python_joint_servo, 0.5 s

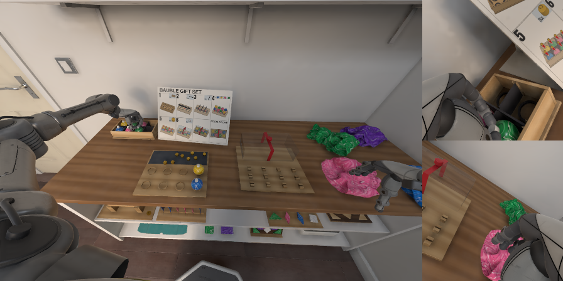R joints 52 108 -59 125 -106 45 -134, 478 -400 959, 0 0 -100, 100 0 0, 104, tips 9 -10 133, 25 112 135, 6 113 135, -11 113 131. L joints 48 76 -53 67 105 -46 -24, 692 617 860, 2 -4 -100, -96 29 -3, 1, tips 18 -39 122, 19 -63 123, 7 -49 68, -11 -46 60. Torso joints 667. Base. Head 14 42. Camera 136 21 1372, 72 18 -67, 24 -97 0
right.servo_j([0.901, 1.882, -1.024, 2.178, -1.845, 0.786, -2.344])
right.gripper.move(0.104)
right.move_thumb(0.009, -0.010, 0.133)
right.move_index(0.025, 0.112, 0.135)
right.move_middle(0.006, 0.113, 0.135)
right.move_ring(-0.011, 0.113, 0.131)
left.servo_j([0.838, 1.329, -0.916, 1.172, 1.837, -0.796, -0.420])
left.gripper.move(0.001)
left.move_thumb(0.018, -0.039, 0.122)
left.move_index(0.019, -0.063, 0.123)
left.move_middle(0.007, -0.049, 0.068)
left.move_ring(-0.011, -0.046, 0.060)
torso.move(0.667)
base.move(0.000, 0.000, 0.000)
head.move(0.244, 0.733)

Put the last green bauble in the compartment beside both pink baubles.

right.servo_j([0.901, 1.881, -1.024, 2.177, -1.845, 0.787, -2.344])
left.servo_j([0.832, 1.321, -0.917, 1.167, 1.832, -0.788, -0.423])
left.gripper.move(0.006)
left.move_thumb(0.018, -0.034, 0.122)
left.move_index(0.019, -0.068, 0.124)
left.move_middle(0.007, -0.048, 0.068)
left.move_ring(-0.011, -0.046, 0.061)
